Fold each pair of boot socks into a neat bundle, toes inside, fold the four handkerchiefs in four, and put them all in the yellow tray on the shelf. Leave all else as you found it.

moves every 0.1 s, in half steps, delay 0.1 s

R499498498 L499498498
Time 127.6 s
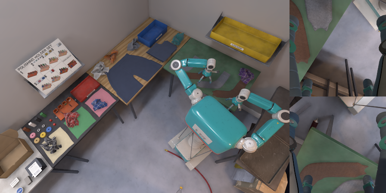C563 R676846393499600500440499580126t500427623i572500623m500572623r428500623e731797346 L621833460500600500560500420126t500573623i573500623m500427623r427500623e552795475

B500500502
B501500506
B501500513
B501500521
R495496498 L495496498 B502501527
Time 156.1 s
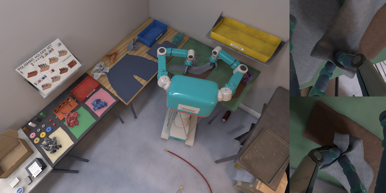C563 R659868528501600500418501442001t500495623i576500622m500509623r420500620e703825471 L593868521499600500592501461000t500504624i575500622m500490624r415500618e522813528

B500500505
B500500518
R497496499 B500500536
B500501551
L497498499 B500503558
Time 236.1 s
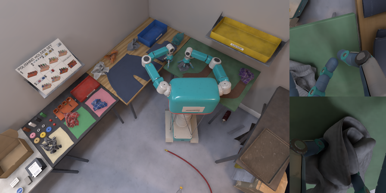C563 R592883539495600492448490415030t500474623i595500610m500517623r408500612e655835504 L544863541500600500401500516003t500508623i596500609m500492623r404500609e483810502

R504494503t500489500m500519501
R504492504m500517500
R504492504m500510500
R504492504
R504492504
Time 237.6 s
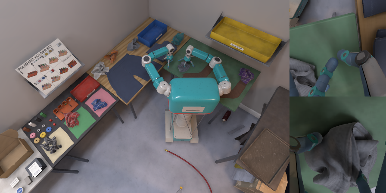C563 R595880543495600492448490415062t500462623i594500610m500538624r408500612e655833504 L544863541500600500401500516003t500508623i596500609m500492623r404500609e483810502

hold
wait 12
R502496495
R506496490
R511494486
R514488479502502499500
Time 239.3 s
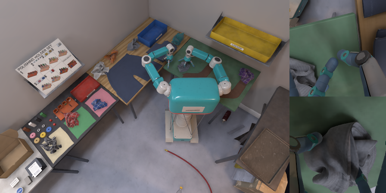C563 R595879542495600492448490415062t500462623i594500610m500538624r408500612e656833504 L544863541500600500401500516003t500508623i596500609m500492623r404500609e483810502

R517480476505506497500
R519472475510510493500
R519468475512512492500
R520466474511510495500
R528470475505508497500e535482498
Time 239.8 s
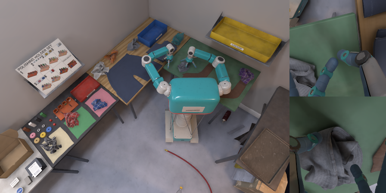C563 R600874537499600498443498418062t500462623i594500610m500538624r408500612e663832504 L544863541500600500401500516003t500508623i596500609m500492623r404500609e483810502

R532474475500506500500e541472497
R536478473498504501500e545470495
R537482472499504498500
R536486473499504498500
R536492473500504500500
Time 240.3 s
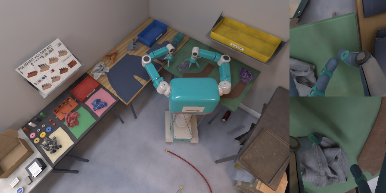C563 R608868530500600501438501421062t500462623i594500610m500538624r408500612e674826503 L544864541500600500401500516003t500508623i596500609m500492623r404500609e483810502

R536494473500504500500
R537494472
R537496470498502501500
R535496471
R535496471500502500500
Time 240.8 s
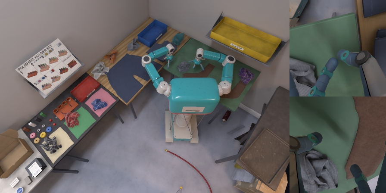C563 R618867523500600501436501423062t500462623i594500610m500538624r408500612e685826500 L544863541500600500401500516003t500508623i596500609m500492623r404500609e483810502

R534496474
R530496476500502500500
R523498479
R515498486
R509496491
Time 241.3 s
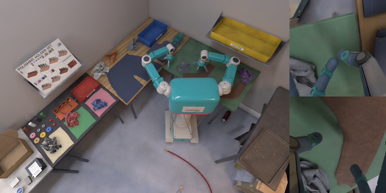C563 R626867517500600501435501424062t500462623i594500610m500538624r408500612e694827496 L544863540500600500401500516003t500508623i596500609m500492623r404500609e483810502

R504498496
hold
hold
hold
B500500496
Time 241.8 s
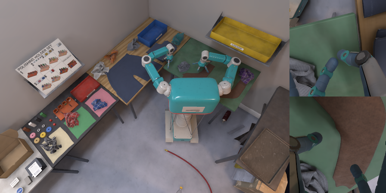C563 R628867516500600501435500424062t500462623i594500610m500538624r408500612e696827495 L544863541500600500401500516003t500508623i596500609m500492623r404500609e483810502

B500500486
B500500470
R503496496500502500500 L504496498 B500499454
B500498443
R502498499 L503500501 B500496435
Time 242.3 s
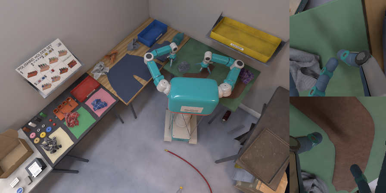C563 R636867511500600501427501432062t500462623i594500610m500538624r408500612e700827486 L556863544500600500403500526003t500508623i596500609m500492623r404500609e489810510

B500494431
B500491431
B500489435
B500486444
R500498500 B499483457
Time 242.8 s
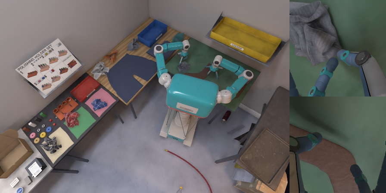C563 R655867498500600500413500451062t500462623i594500610m500538624r408500612e712827456 L585863549500600500412500548003t500508623i596500609m500492623r404500609e514810534

B498481472
B497480483
hold
R499496498
L497496499
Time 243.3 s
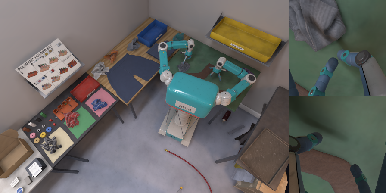C563 R662867493500600500409500460062t500462623i594500610m500538624r408500612e715827445 L597864550500600500417500556003t500508623i596500609m500492623r404500609e525810542

hold
hold
hold
hold
hold
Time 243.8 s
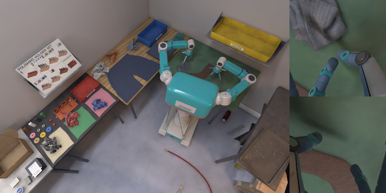C563 R662867493500600500408500460062t500462623i594500610m500538624r408500612e715827445 L597863550500600500417500556003t500508623i596500609m500492623r404500609e526810542

R503498496t500497500m500503500 B500500500
R506498490t500489500m500511500
R513498487500502500500t500481500m500519500
R516496474500504500500t500478500m500525500
R521498467t500477499m500524499 L499494494
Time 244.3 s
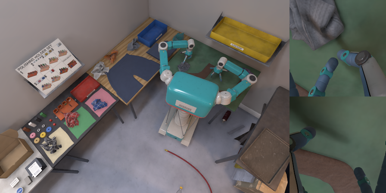C563 R664867492500600500408500460082t500452624i594500610m500547624r408500612e716827444 L598864552500600500417500556003t500508623i596500609m500492623r404500609e526810543

R529502468500504500500t500486500
R532502466500504500500t500493499m500507499 L501498502
R530500462500504500500t500498500
R529500461500504500500 L496496497
R530502462500504500500
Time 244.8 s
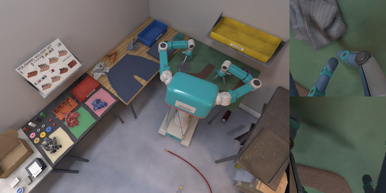C563 R672868481500600501407501464126t500429623i595500610m500570623r408500612e722827432 L597863550500600500418500557003t500508623i596500609m500492623r404500609e526810542

R532504461498504501500
R532504461498504501500
R530504462500506500500
R530504462
R530506462500504500500
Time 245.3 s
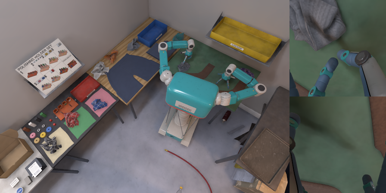C563 R681870471500600500405500469126t500429623i595500610m500570623r408500612e727826418 L597864550500600500418500557003t500508623i596500609m500492623r404500609e526810542

R530504462500504500500
R531504460500504500500
R532504457500504500500
R536506455500504500500
R537506452498504501500
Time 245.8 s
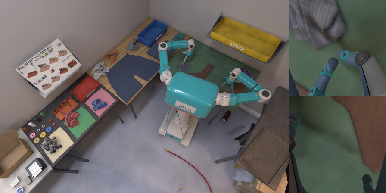C563 R690872461500600500404500472126t500429623i595500610m500570623r408500612e729822402 L597864550500600500418500557003t500508623i596500609m500492623r404500609e526810542

R537508452498504501500
R535508453500504500500
R530510458
R525512465500504500500
R518516478
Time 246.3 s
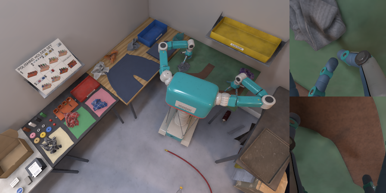C563 R699875449500600500403500475126t500429623i595500610m500570623r408500612e727814384 L597864550500600500418500557003t500508623i596500609m500492623r404500609e526810542

R509518487500502500500
R504522494500502500500
R501526497
R500520500
R500512500
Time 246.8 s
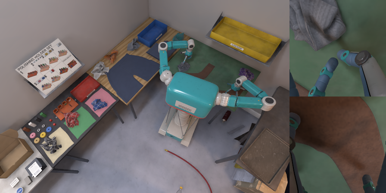C563 R701880447500600500403500477126t500429623i595500610m500570623r408500612e726814380 L597864550500600500418500557003t500508623i596500609m500492623r404500609e526810542

hold
R499500498
hold
hold
hold
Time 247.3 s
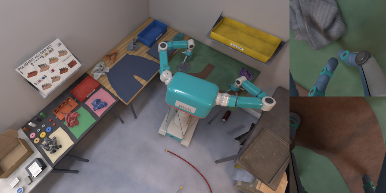C563 R701882447500600500403500477126t500429623i595500610m500570623r408500612e726815380 L597864550500600500418500557003t500508623i596500609m500492623r404500609e526810542

R499502498
R499506498
R497508499
R497508499
R499506498
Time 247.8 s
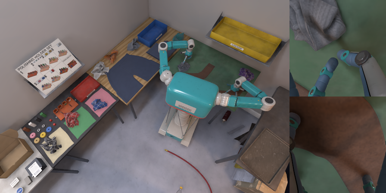C563 R701884447500600500403500477126t500429623i595500610m500570623r408500612e727816380 L597864550500600500418500557003t500508623i596500609m500492623r404500609e526810542

R501504497
hold
Rt500501500
R499502498
hold
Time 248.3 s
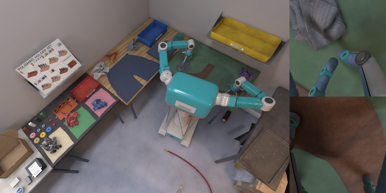C563 R701885447500600500403500477126t500429623i595500610m500571623r408500612e727816381 L597864550500600500418500557003t500508623i596500609m500492623r404500609e526810542

hold
hold
hold
R497500499t500502501
R495500503
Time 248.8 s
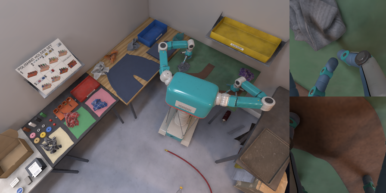C563 R701885447500600500403500477126t500428623i595500610m500571623r408500612e727816381 L597864550500600500417500557003t500508623i596500609m500492623r404500609e526810542

R492502506
R488500508t500503501
R484500513
R479502517
R476502519
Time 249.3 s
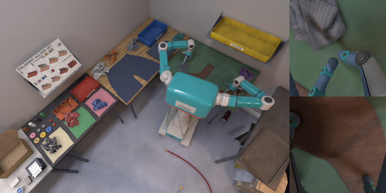C563 R699885449500600500403500477126t500429623i595500610m500571623r408500612e728819384 L597864550500600500417500556003t500508623i596500609m500492623r404500609e526810542

R474500520t500503501
R474500520
R476502519m500499501
R476502519
R474500520t500503501
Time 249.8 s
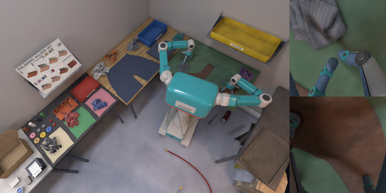C563 R692885455500600500403500477126t500429623i595500610m500571623r408500612e729825392 L597864550500600500417500556003t500508623i596500609m500492623r404500609e526810542

R474500520
R476502519
R476502519500500500500i502500498
R476500519
R476500519m500498500
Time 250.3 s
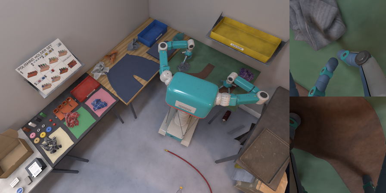C563 R686885460500600500403500477126t500430623i595500610m500571623r408500612e729830401 L597863550500600500417500556003t500508623i596500609m500492623r404500609e526810542

R476502519
R476502519
R474500520t500501501
R474500520
R477502521
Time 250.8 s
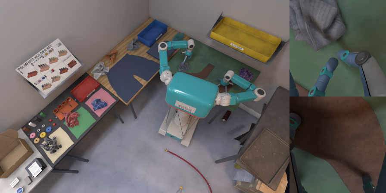C563 R679885465500600500403500477126t500429623i595500610m500570623r408500612e728834411 L597864550500600500417500556003t500508623i596500609m500492623r404500609e526810542

R476502519m500500499
R476500519
R476500519
R476502519m500501500
R474500520m500501501
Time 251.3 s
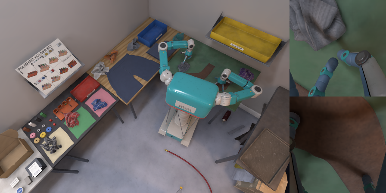C563 R673885471500600500403500477126t500428623i595500610m500570622r408500612e725837420 L597864550500600500417500556003t500508623i596500609m500492623r404500609e526810542

R474500520t500504500
R476502519
R476500519
R478500518
R481500516
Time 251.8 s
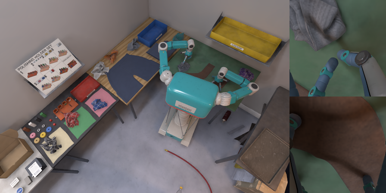C563 R667885476500600500403500477126t500431623i595500610m500572623r408500612e722839429 L597864550500600500417500556003t500508623i596500609m500492623r404500609e526810542

R485500510t500501501
R488502508
Rt500501501m500498501
Rt500501501
hold
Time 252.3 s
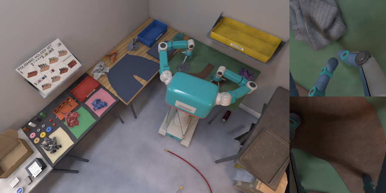C563 R665885479500600500403500477126t500430623i595500610m500572623r408500612e720840433 L597864550500600500417500556003t500508623i596500609m500492623r404500609e526810542

R497502499
hold
R500494500500500500500
R499486498
R499478498m500498500
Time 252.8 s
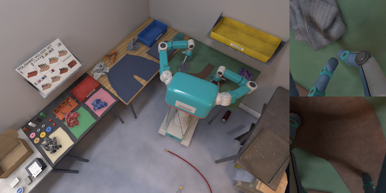C563 R664884479500600500403500477126t500430624i595500610m500571624r408500612e720840433 L597864550500600500417500556003t500508623i596500609m500492623r404500609e526810542

R499470498t500499500m500500499 L499496498
R499472498
R500484500t500499499
Rm500501500
hold
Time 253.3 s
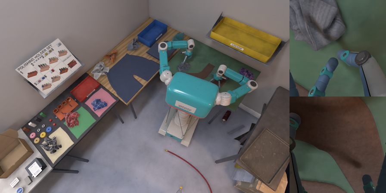C563 R664879479500600500403500477126t500430623i595500610m500570623r408500612e720837434 L597863551500600500417500556003t500508623i596500609m500492623r404500609e526810542

hold
R501498497500498500500t500509500i501500499m500490500r496500496 L500496496500502500500t500509500m500491500
R502496499t500513500m500488500 L500496491500506500500t500512500m500488500
R505494502500498500500t500511500m500489500 L504496485500514500500
R506492504502496499500t500508500m500489500 L505496479500520500500
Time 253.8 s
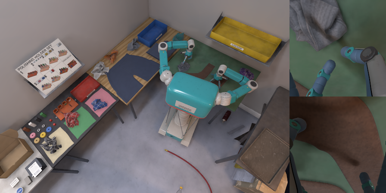C563 R665879479500600500403500476107t500440623i594500610m500561623r408500612e720837434 L597863549500600500419500559020t500517623i596500609m500484623r404500609e526810542

R509490504502494499500t500505500m500488500 L506494472500526500500t500502500
R512488505500492500500t500505500i502500498m500488500 L508494467500530500500
R514488506500492500500t500505500m500489500 L509494464500532500500
R515490508500492500500t500507500m500488500 L510494462500534500500
R515490508500492500500t500508500m500488500 L510494462500536500500
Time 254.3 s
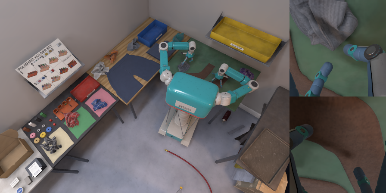C563 R668877481500600500405500470082t500449623i594500610m500544623r408500612e721835433 L599863542500600500438500578027t500520623i596500609m500480623r404500609e527809542

R514490506500492500500t500508500m500488500 L511496463500534500500
R514490506500492500500t500508500m500488500 L509496464500534500500
R515492508500492500500t500511500m500487500 L509496464500534500500
R515492508502492499500t500512500m500489500 L511496463500534500500
R515494508502492499500t500512500m500494500 L511496463500534500500
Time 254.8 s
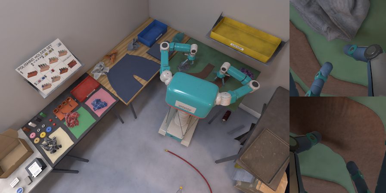C563 R672875483500600500407500463050t500463623i594500610m500527624r408500612e722833432 L602862532500600500466500594027t500520623i596500609m500480623r404500609e530809542

R515496508500494500500t500512500m500496500 L512496465500534500500
R516496510500494500500t500504499m500495498 L512498465500534500500
R518498509500492500500t500509496i500500499m500483493r498500498 L512498465500534500500
R518498509500492500500t500504500i502500498m500499500r496500496 L512498465498534501500
R518498509500494500500t500509498i501500499m500490496r497500498 L512498465498534501500
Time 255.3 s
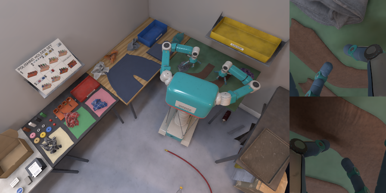C563 R677875486500600500410500457022t500478621i593500611m500514620r408500612e722833430 L605862523500600500497500600027t500520623i596500609m500480623r404500609e535810542

R518498509500494500500t500498502i504500497m500508503r495500496 L512500465500534500500
R516496510500494500500t500499501i502500498r497500497 L513500464500534500500
R519496511500494500500i503500497m500508503r498500498 L514500466500534500500
R519498511502492499500r498500498 L512500467500536500500
R519498511502492499500 L512502467499536498500
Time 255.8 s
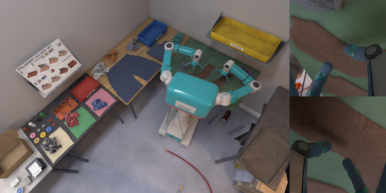C563 R682875489500600500413500451027t500479623i595500610m500520623r406500611e723832430 L609863514500600500529500596027t500520623i596500609m500480623r404500609e542811541

R518498509500494500500 L513502464499534498500
R519496511500494500500 L513502464500532500500
R519496511500492500500 L514502466500534500500
R519496511500492500500 L512502467500534500500
R517498512500494500500 L512502467500534500500
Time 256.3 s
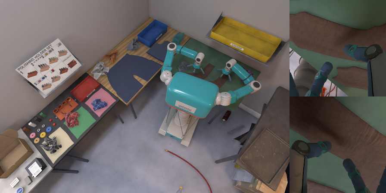C563 R687875492500600500416500445028t500479623i596500609m500521623r405500610e723832429 L612864505500600500558500581027t500520623i596500609m500480623r404500609e548812540

R517498512500494500500 L514502466500534500500
R516498510500492500500 L514504466500534500500
R516498510502492499500 L514504466500534500500
R517498512502494499500 L515504463500534500500
R517496512499496498500 L515504463500534500500
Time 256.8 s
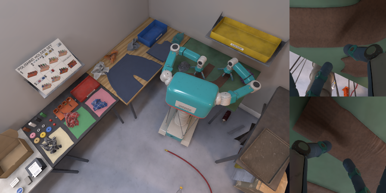C563 R692875495500600500420500440028t500479623i596500609m500521623r405500610e723831430 L616866496500600500581500559027t500520623i596500609m500480623r404500609e556813537

R517498512499494498500 L518504464500534500500
R517498512500494500500 L519504461500534500500
R519498511500496500500 L520506459500534500500
R517500512502496499500 L520506461500534500500
R515502512502494499500 L519508461500534500500
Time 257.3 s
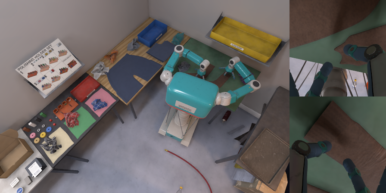C563 R697875499500600500423500437028t500479623i596500609m500521623r405500610e722831431 L621868486500600500595500530027t500520623i596500609m500480623r404500609e566815533

R514502511500494500500 L517510462500534500500
R513502509500494500500 L515514468500534500500
R513502507 L512516471500534500500
R509506504500496500500 L508520476500532500500
R506508504500496500500 L505524479499526498500
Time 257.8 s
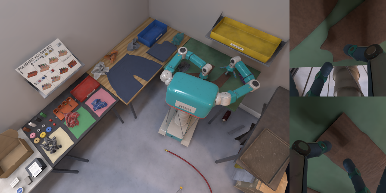C563 R701877502500600500426500433028t500479623i596500609m500521623r405500610e722831432 L626872478500600500600500498027t500520623i596500609m500480623r404500609e574817528

R503514501 L504532485499518498500
R502516499 L502536490500512500500
R502514499 L499528494500508500500
R500506500 L498516496
R497502499 L498506496
